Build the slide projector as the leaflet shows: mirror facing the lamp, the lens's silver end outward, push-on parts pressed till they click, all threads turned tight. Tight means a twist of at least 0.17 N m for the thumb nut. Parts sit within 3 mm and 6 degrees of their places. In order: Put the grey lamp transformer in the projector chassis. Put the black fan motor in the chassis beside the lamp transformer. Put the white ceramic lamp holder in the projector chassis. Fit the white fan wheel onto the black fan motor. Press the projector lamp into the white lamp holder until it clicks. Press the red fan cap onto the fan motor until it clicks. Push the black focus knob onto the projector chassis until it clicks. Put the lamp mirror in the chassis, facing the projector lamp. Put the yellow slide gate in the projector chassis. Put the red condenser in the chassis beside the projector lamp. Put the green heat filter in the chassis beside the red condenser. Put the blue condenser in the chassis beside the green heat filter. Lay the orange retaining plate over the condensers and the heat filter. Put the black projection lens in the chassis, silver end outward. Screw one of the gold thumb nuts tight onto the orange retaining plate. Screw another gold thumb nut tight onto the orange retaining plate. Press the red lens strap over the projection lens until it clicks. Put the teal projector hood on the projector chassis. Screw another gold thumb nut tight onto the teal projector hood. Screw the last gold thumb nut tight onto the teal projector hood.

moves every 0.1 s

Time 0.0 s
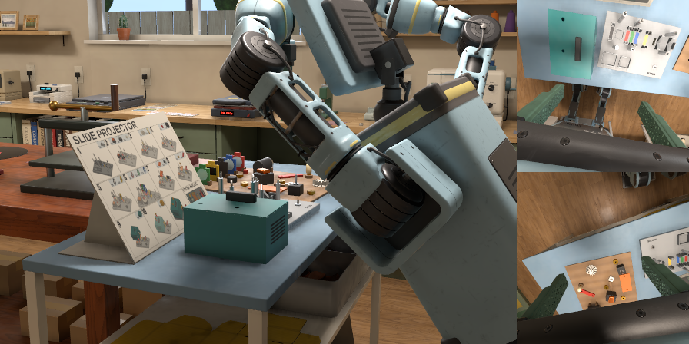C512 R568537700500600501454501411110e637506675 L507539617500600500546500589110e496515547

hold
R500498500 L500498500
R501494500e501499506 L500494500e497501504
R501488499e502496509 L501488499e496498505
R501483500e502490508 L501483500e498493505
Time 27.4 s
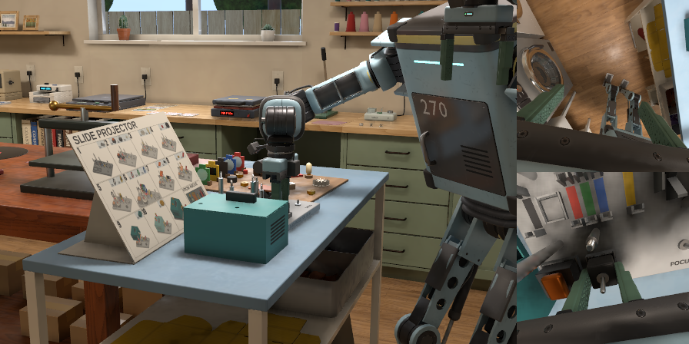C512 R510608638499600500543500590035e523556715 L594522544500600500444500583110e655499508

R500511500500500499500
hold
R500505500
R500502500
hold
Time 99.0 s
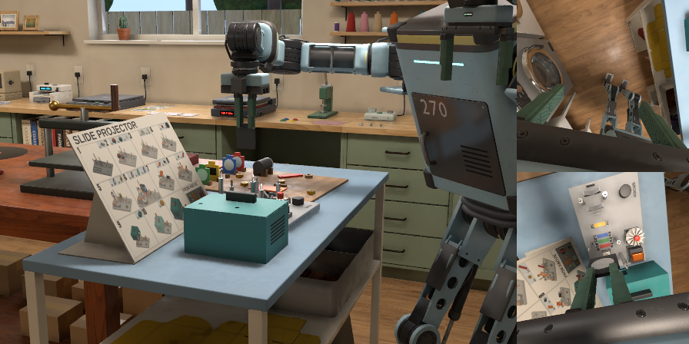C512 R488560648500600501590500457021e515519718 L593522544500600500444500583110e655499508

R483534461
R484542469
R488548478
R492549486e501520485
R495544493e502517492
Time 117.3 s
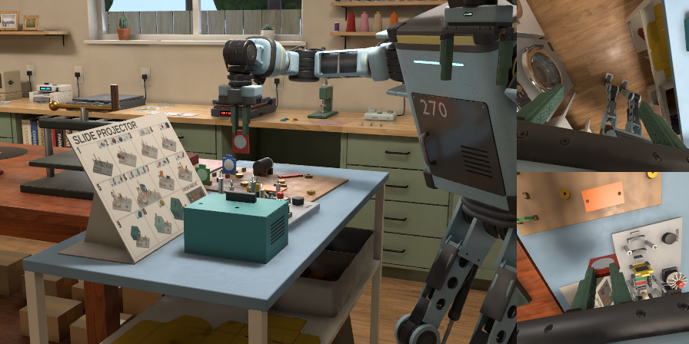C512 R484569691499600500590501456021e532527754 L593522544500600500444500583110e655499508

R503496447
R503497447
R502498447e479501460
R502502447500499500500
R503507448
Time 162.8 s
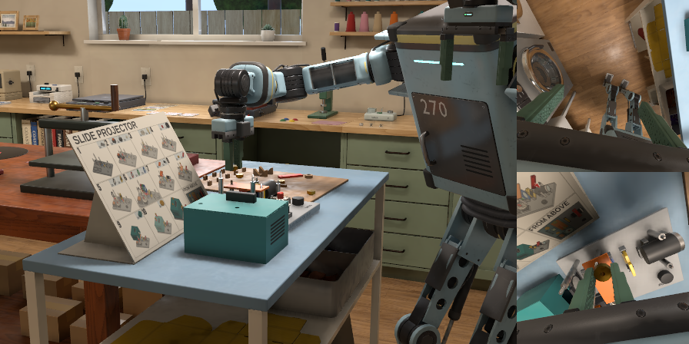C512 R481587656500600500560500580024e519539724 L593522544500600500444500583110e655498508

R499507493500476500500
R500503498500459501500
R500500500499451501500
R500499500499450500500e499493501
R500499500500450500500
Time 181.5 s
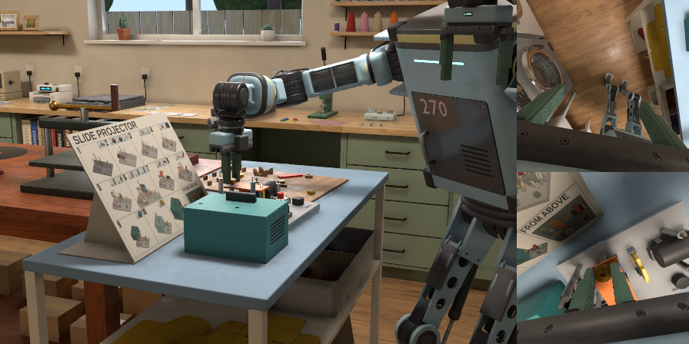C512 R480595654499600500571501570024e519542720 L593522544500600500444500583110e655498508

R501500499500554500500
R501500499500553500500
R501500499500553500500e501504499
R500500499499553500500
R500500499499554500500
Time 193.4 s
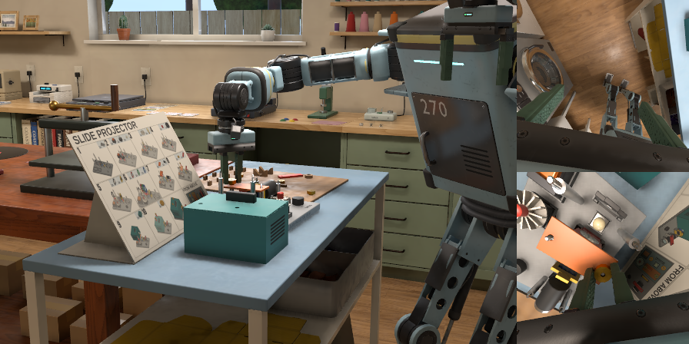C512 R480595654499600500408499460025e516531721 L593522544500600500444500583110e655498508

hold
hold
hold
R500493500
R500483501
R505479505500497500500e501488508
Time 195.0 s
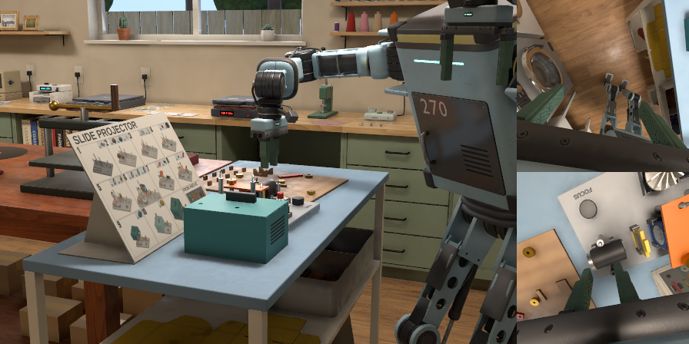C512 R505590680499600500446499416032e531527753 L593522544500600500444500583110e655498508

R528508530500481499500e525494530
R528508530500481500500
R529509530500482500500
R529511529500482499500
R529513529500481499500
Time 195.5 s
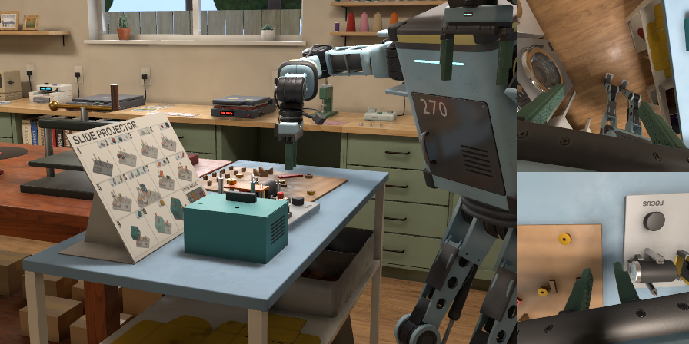C512 R520595697499600500479500402032e546524768 L593522544500600500444500583110e655498508

R527517528500482500500
R525522527500483500500
R519524519500488499500
R511522511500493499500
R503514504
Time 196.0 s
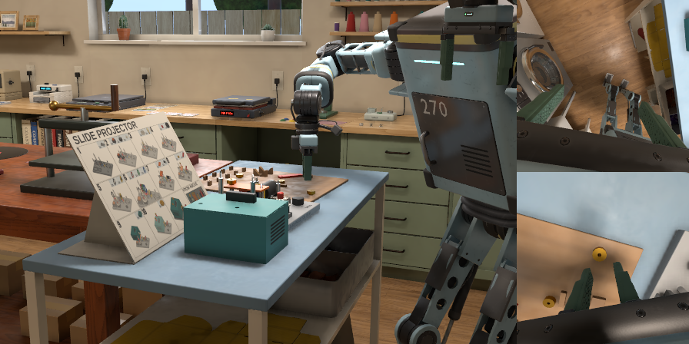C512 R531606708500600500505500400032e557523776 L594522544500600500444500583110e655498508

R501506501
R500501500
hold
R500500500500500500509
R504507500501500501500
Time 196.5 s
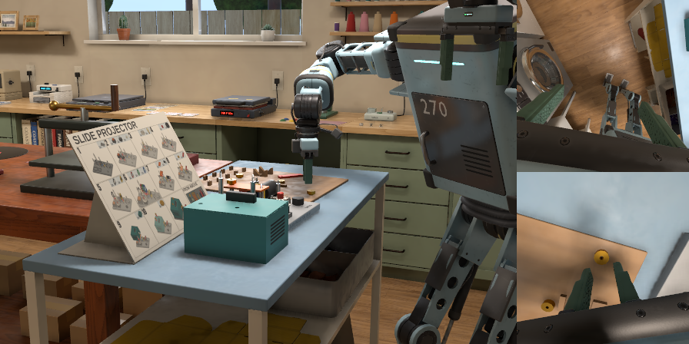C512 R532608709500600500505500400032e557523776 L593522544500600500444500583110e655498508

R509515500
R508520499
R503520500
R500513500
hold
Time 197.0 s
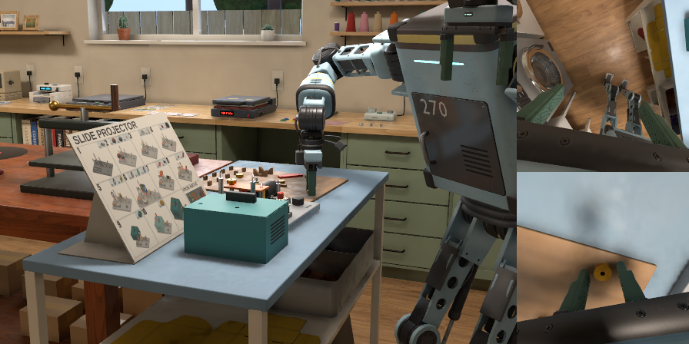C512 R534616709499600501505501400041e554525774 L593522544500600500444500583110e655498508

hold
R500500500500500500460
hold
hold
hold
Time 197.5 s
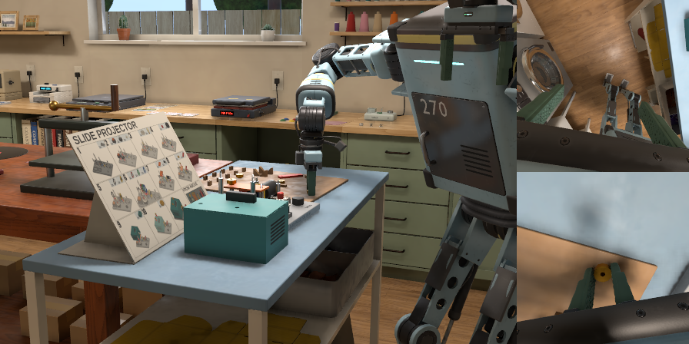C512 R534616709499600501505501400024e554525774 L593522544500600500444500583110e655498508

hold
R500493499
R499483499
R497472495500496500500
R493465489500492500500
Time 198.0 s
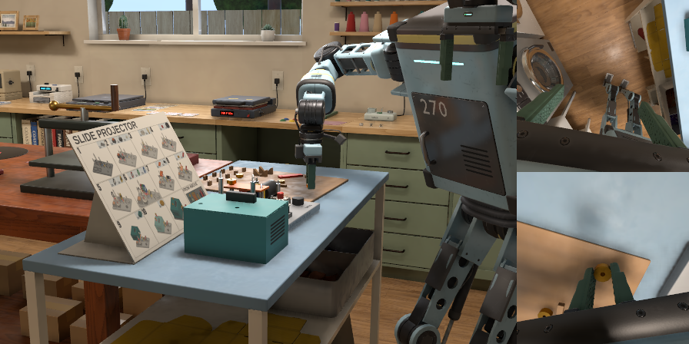C512 R534610708499600500507500400024e556524775 L593522544500600500444500583110e655498508

R489465480500488500500
R485469474501485500500
R483476471501482500500
R483483470500482500500e471502480
R483488470499482500500
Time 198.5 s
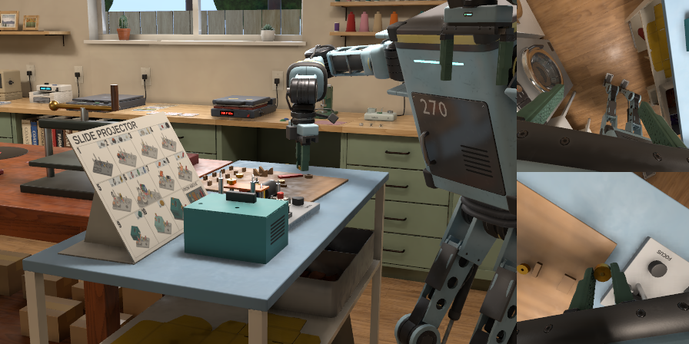C512 R526595694499600501535501406024e545525767 L593522544500600500444500583110e655498508

R483490471500482500500
R483492471500482500500
R483494470500482500500
R483495470500482500500
R483496471500482500500
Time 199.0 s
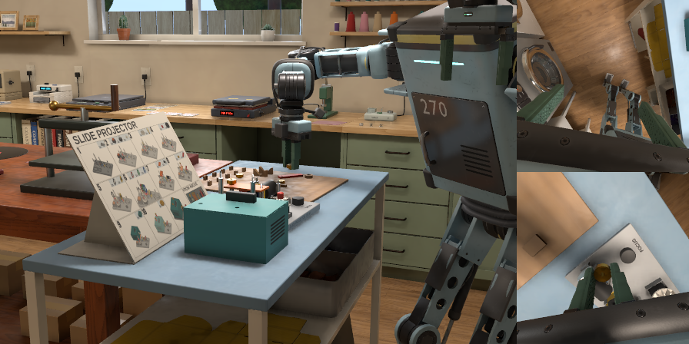C512 R518591680499600501561501421024e531526753 L593522544500600500444500583110e655498508

R483496471499482500500
R483497470499482500500e482498472
R483497470499482500500
R483496470500482500500
R484497471500482500500
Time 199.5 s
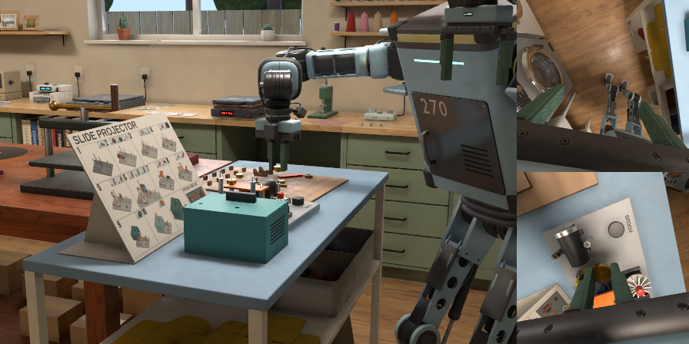C512 R508589662500600500586500449024e522526738 L593522544500600500444500583110e655498508

R483497471499482500500
R484497472499483500500
R485498474500485500500
R488501479500488501500
R491503485500489501500
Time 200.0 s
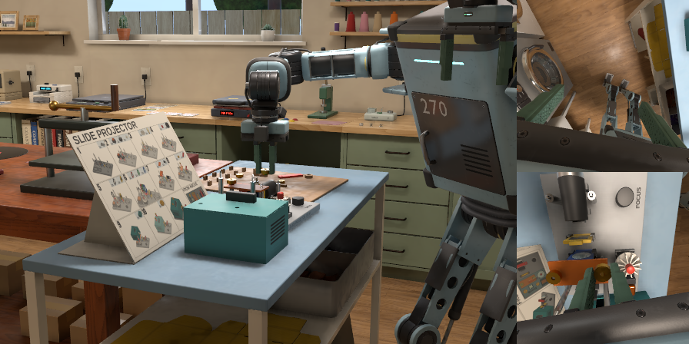C512 R501588649500600500597500474024e517527723 L593522544500600500444500583110e655498508

R495503493499476500500e497498491
R499502498499458500500e499496497
R500500500499448500500
R500499500500445500500
R500501500500444500500
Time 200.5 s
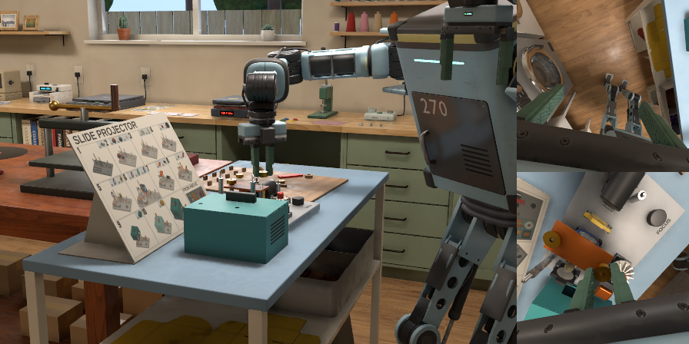C512 R499589646500600500588500547024e516526721 L593522544500600500444500583110e655498508

R500500500499444501500e499497500
R500500500499444500500
R500499500500444500500
R500499500500444500500e500497499
R500500500499444500500
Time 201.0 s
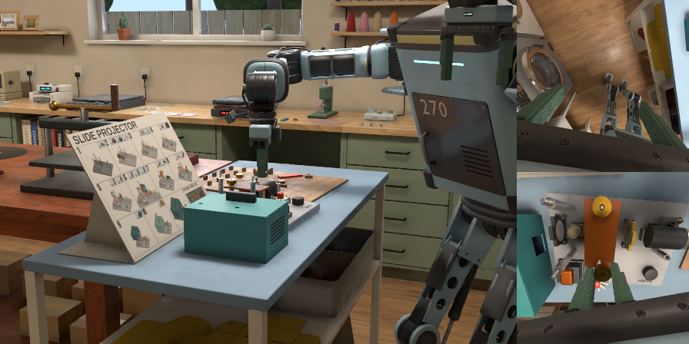C512 R499589646500600500504500600024e516525721 L593522544500600500444500583110e655498508

R500500500499444500500
R500501501500444500500e500498500
R500500500499444500500
R500499499499446500500
R501500500500463500500
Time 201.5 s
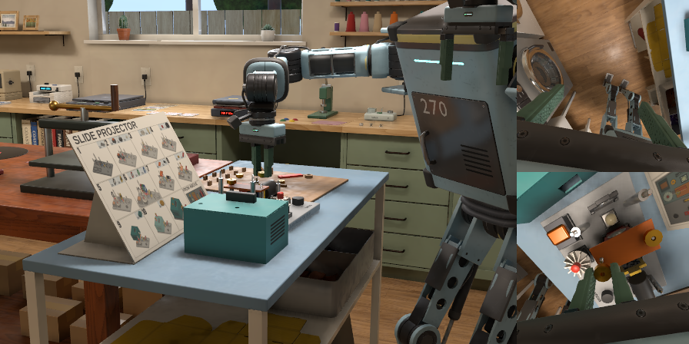C512 R499589646500600500423500563024e516525721 L593522544500600500444500583110e655498508

R500500500500484500500
hold
hold
R500500499500497501500
R499501498500494501500
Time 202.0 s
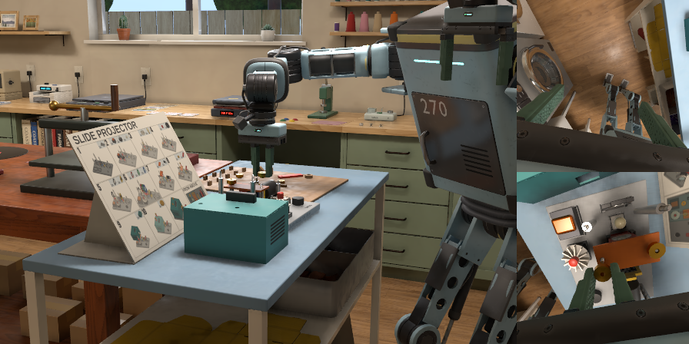C512 R499589646500600500409500542024e516525721 L593522544500600500444500583110e655498508

R499502498500493501500e499497497
R499503498500493500500
R499504498500494500500
R499507498500496500500
R499508499
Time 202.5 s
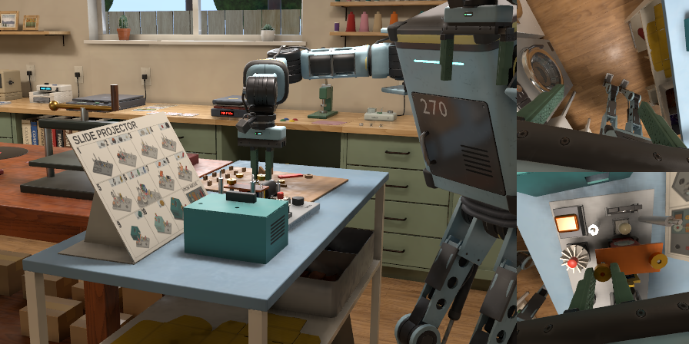C512 R499590645499600500405499532024e516525719 L593522544500600500444500583110e655498508

R500508500
R500508501
R500508500500504501500
R500505500500522500500
R500502500499542500500
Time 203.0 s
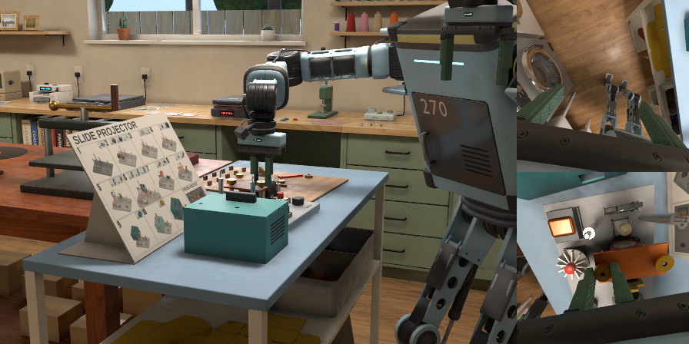C512 R499594645499600500410499543024e516527719 L593522544500600500444500583110e655498508

R500501500499552500500e500501501
R500501500500554500500
R500501500500554500500
R500501500500554500500
R500501500500555499500e500502500
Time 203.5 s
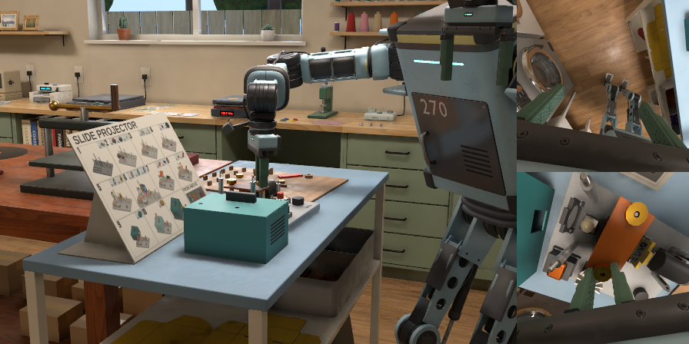C512 R499594645498600500484500599024e516529719 L593522544500600500444500583110e655499508

R500501500499555499500
R499501500499554500500
R499501500500554500500
R499501500500554500500e501501500
R499501500499554500500
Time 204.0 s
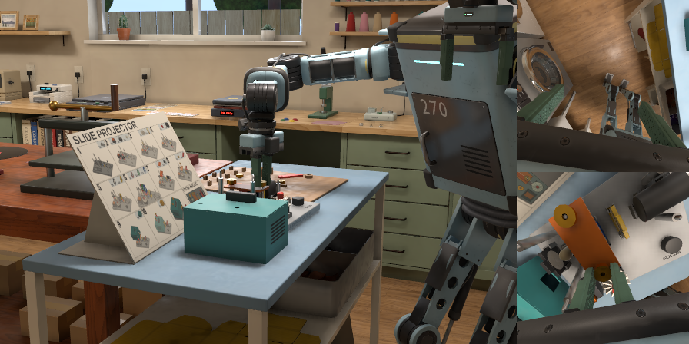C512 R499594644499600500575501567023e516530719 L594522544500600500444500583110e655498508

R499501501499554500500
R499501501500554500500
R499501501500554500500e500502500
R499501501500554500500
R500501501500554500500
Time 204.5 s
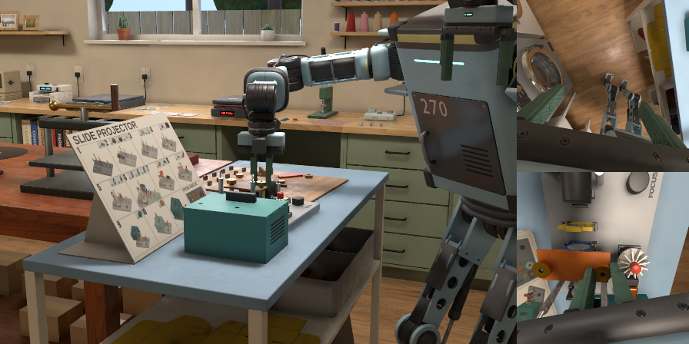C512 R498594644499600500597501474023e516531719 L594522544500600500444500583110e655498508

R500501501500554500500
R500501501500554500500e500502501
R500501501500554500500
R500501501500554500500
R500501501499553500500
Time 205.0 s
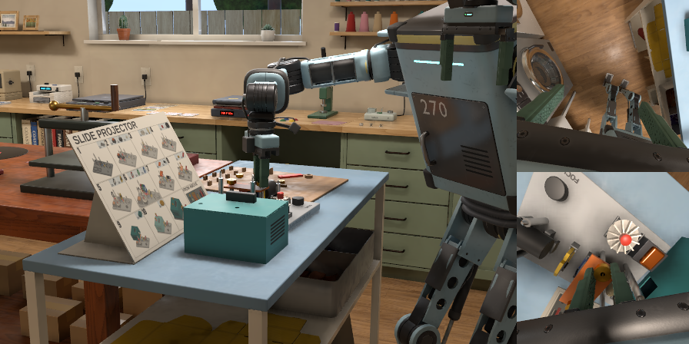C512 R498594645498600500531501405023e516534719 L593522544500600500444500583110e655499508

R500501501499553500500e501502501
R500501501499554499500
R500501501499554499500
R501501501500554500500
R501501501500554500500e501503500
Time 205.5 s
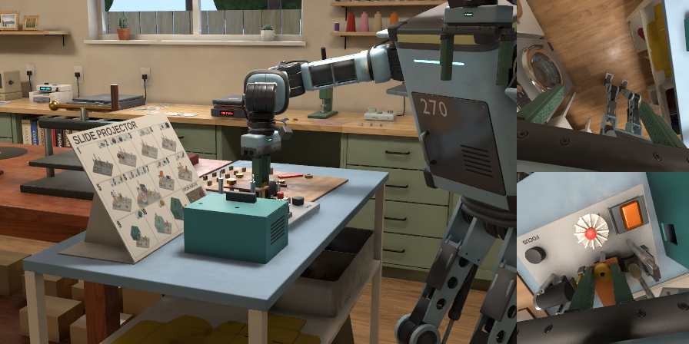C512 R498595645499600500437499422023e517536720 L593522544500600500444500583110e655498508

R501501500500554500500
R500501500500554500500
R500501500499550500500
R500501500499532500500e500501501
R500501500500512500500
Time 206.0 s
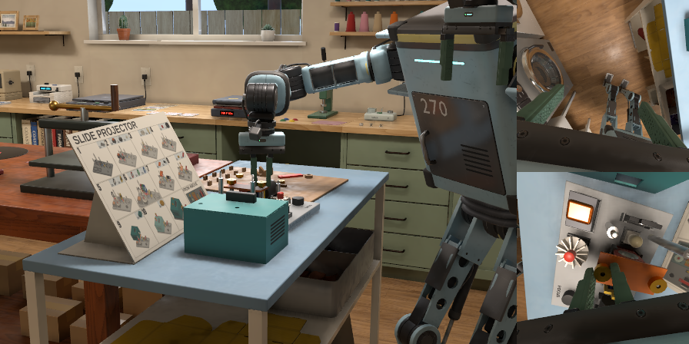C512 R499595645499600500400499495023e518538720 L594522544500600500444500583110e655498508

hold
hold
R500501500500499500510
R500501500500499500509
hold
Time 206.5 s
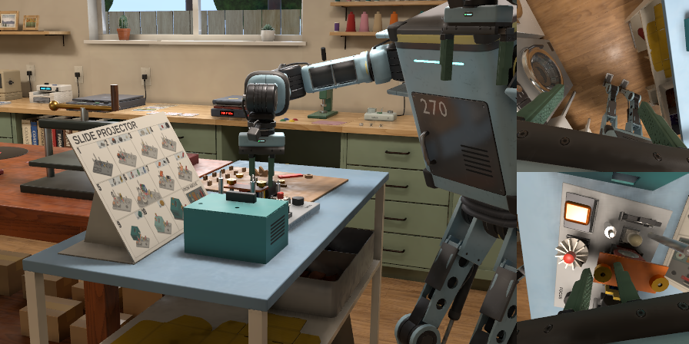C512 R499595645499600500400499499032e517537720 L593522544500600500444500583110e655498508

hold
R500499500500496500500
R500499500500478500500
R500500500500459500500
R500500500500449500500
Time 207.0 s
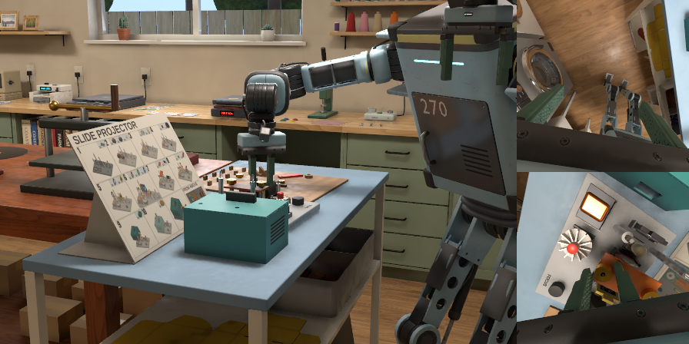C512 R499595645499600500405499468032e517537720 L593522544500600500444500583110e655498508

R500500500500447500500e499494500
R500500500500447500500
R500500500500447501500
R500500500500447500500
R500499500500447500500e498494500
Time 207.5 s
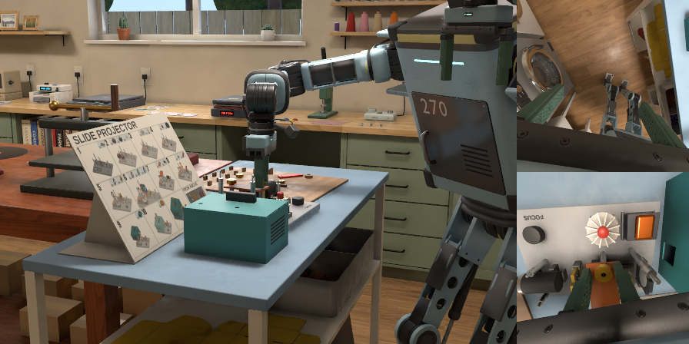C512 R498595645499600500483499401032e517535720 L593522544500600500444500583110e655498508

R500500500500447500500
R500500500500447500500
R500499500500447500500e499495499
R500500500500447501500
R500500500500446501500
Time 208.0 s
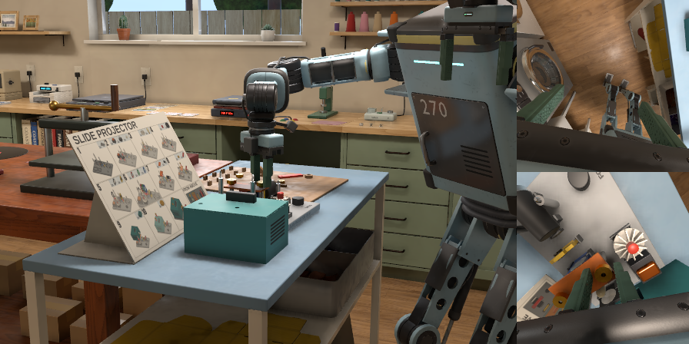C512 R499594645498600499572501431032e516533720 L593522544500600500444500583110e655499508

R500501500501447500500e500496499
R500500500501447500500
R500500499500447500500
R500501500500447500500e499496500
R500500500500447500500
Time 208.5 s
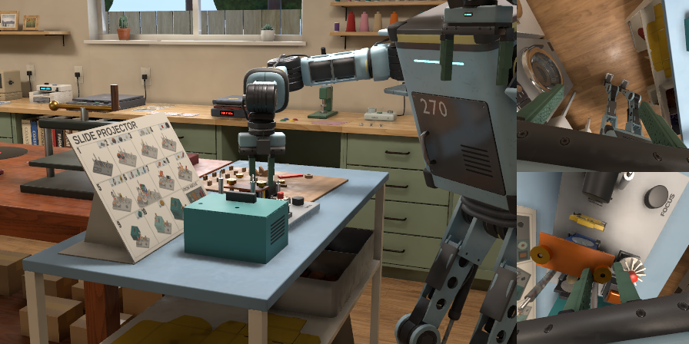C512 R498595645499600500598501522032e516531720 L593523544500600500444500583110e655498508

R500499500500447501500
R500500500500447500500
R500500500500447500500e499495499
R500500500500446500500
R500499500500446501500
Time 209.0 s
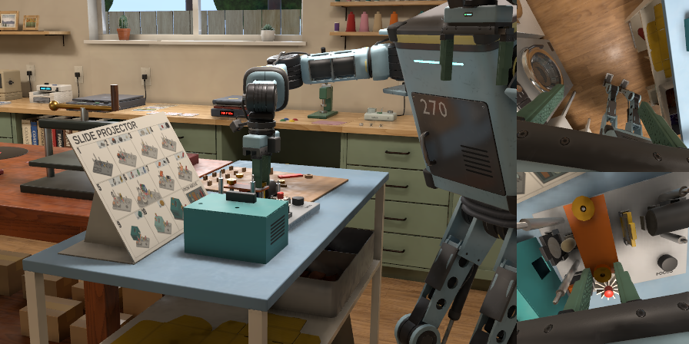C512 R499595645499600500545501589032e516529719 L593522544500600500444500583110e655498508

R500500500500447501500
R500500500500447500500e500496499
R500500500501447500500
R500499500500447500500
R501501500500447500500
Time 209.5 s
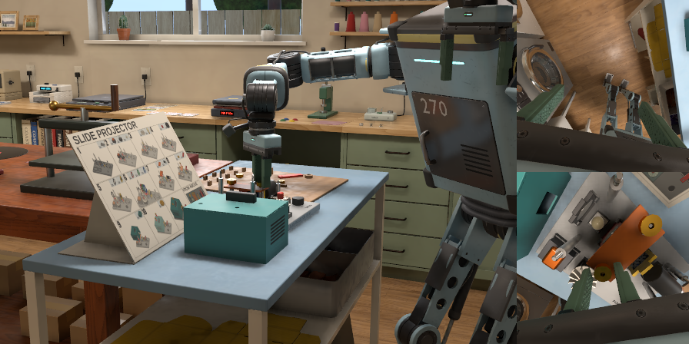C512 R499594645499600500442500582032e516528719 L593522544500600500444500583110e655498508

R500500500500447500500e499496500
R500500500500450500500
R499499500500469500500
R500500500500489500500
R500500500500498500500
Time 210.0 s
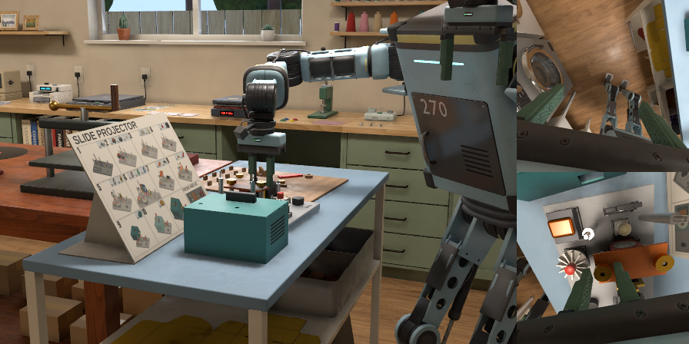C512 R499594645499600500407499537032e516527719 L593522544500600500444500583110e655498508

hold
R500500500
R500500500500500500468
hold
hold
hold
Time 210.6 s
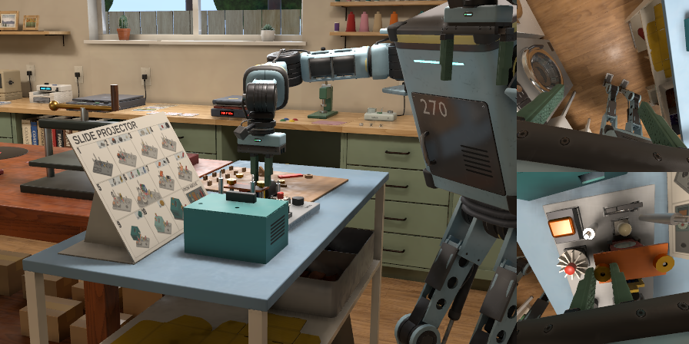C512 R499594645499600500407499537022e516527719 L593522544500600500444500583110e655498508

R500500500500504500500
R500500500500522500500
R500500500500542500500e500500500
R500500500500551500500
R500500500500553500500
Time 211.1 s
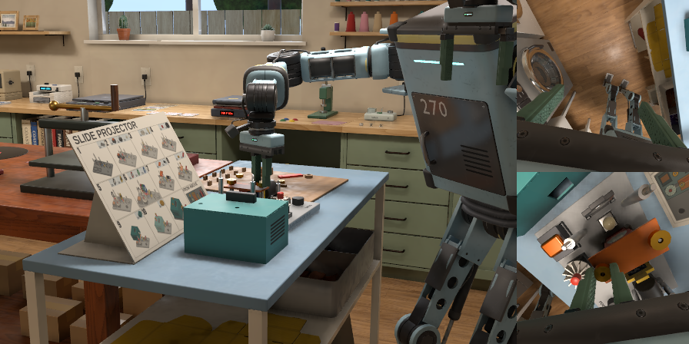C512 R499594645499600500437499577022e516527719 L593522544500600500444500583110e655498508

R500500500500553500500
R500500500500553500500e500501501
R500500500500553500500
R500500500500553500500
R500500501500553500500
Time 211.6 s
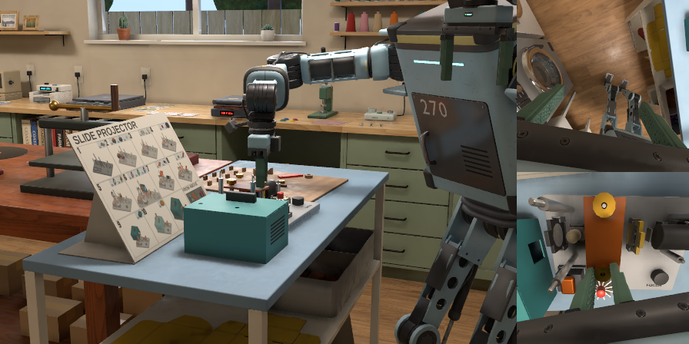C512 R499594645499600500529500596022e516529719 L593522544500600500444500583110e655499508

R500500501500554500500e501501501
R500500501500554500500
R500500501500553500500
R500500501500553500500e500502501
R500500501500553500500
